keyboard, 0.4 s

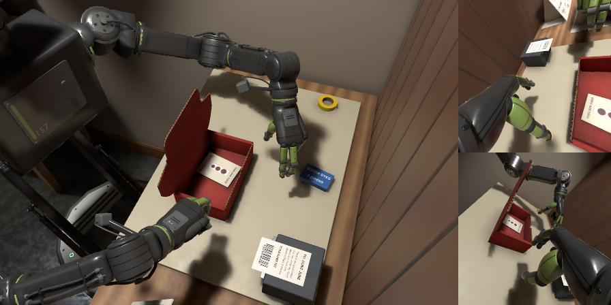R -109 765 351, 15 97 21, 57 -26 78, 60, tips 15 9 124, 23 85 126, 6 84 125, -10 40 66, -22 39 59. L 92 783 548, -16 99 -5, -33 0 94, 96, tips 15 12 123, 23 -106 124, 6 -106 125, -10 -40 66, -21 -39 60. Base. Camera 895, -3 81 58, 100 3 0

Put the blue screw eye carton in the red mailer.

R> x1 L> d75 f2 s8 q25
